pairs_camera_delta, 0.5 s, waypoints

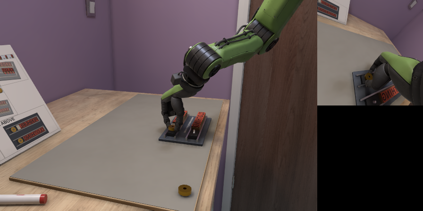R 41 58 760, 1 96 28, -55 -22 81, 10, tips 14 29 124, 16 64 125, 6 45 63, -10 43 56. Base. Camera 320, 0 -96 -29

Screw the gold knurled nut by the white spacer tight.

position x=+1 y=+0 z=+1 rotation rx=-0.1 ry=-17.9 rz=-4.8 grip=+4 thumb thumb_x=-1 thumb_y=-3 thumb_z=+0 index index_x=+0 index_y=+4 index_z=+0 middle middle_x=+0 middle_y=+0 middle_z=+0 | base forward=+0 left=+0 turn_left=+0.0
